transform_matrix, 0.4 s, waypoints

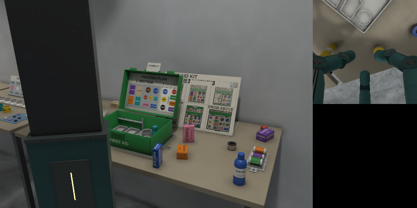R 489 140 963, 4 8 -100, -100 5 -3, 37, tips 0 -27 152, 23 13 152, -23 13 152. Base. Camera -899 -193 1391, 94 -10 -33, -11 -99 -3
matrix: -0.051 -0.998 0.035 0.489 -0.995 0.053 0.081 0.140 -0.083 -0.031 -0.996 0.963; gripper: 0.037; thumb: 0.000 -0.027 0.152; index: 0.023 0.013 0.152; middle: -0.023 0.013 0.152
base: 0.000 0.000 0.000

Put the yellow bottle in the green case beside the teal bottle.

matrix: 0.164 -0.983 0.078 0.589 -0.971 -0.147 0.187 0.244 -0.172 -0.107 -0.979 0.955; middle: -0.023 0.014 0.152
